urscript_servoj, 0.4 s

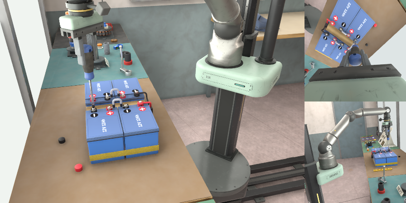R joints -8 50 -52 57 -143 -87 -125, 664 -169 1047, 0 0 -100, 100 3 0, 31. Torso joints 483. Camera 1133 392 1312, -70 -51 -50, -58 81 -1
servoj([-0.1335, 0.8813, -0.9020, 0.9883, -2.4923, -1.5169, -2.1844])
rq_move(182)
set_torso([0.483])

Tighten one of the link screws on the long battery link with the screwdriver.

servoj([-0.1688, 0.9430, -1.0474, 0.9740, -2.3678, -1.5673, -1.2847])
rq_move(253)
